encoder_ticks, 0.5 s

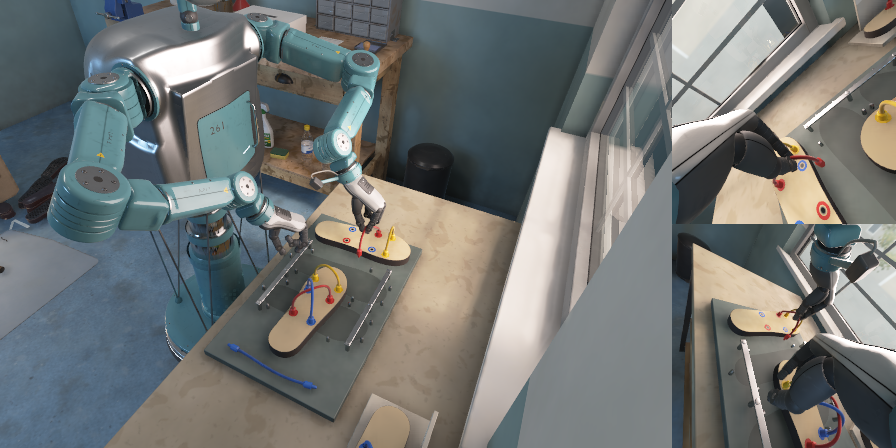R joints 98 52 -122 132 32 -44 65, 398 -139 107, 0 0 -100, 77 64 0, 10, tips 15 29 124, 16 64 126, 6 44 74. L joints 88 14 -102 95 42 -78 96, 526 8 115, 0 -1 -100, -100 -6 1, 0, tips 15 -40 125, 16 -52 126, 7 -45 63. Torso joints 295. Base. Camera 806 -745 817, -33 68 -65, 89 46 3
3169,2644,662,3545,2410,1543,2789,10,15,29,124,16,64,126,6,44,74,3050,2202,893,3127,2521,1165,3137,0,15,-40,125,16,-52,126,7,-45,63,295,0,0,2048

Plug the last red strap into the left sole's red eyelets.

3168,2644,662,3545,2410,1543,2789,10,15,29,124,16,65,126,6,44,74,3003,2292,926,3172,2492,1310,3186,0,16,-53,121,18,-40,121,7,-45,63,295,0,0,2048
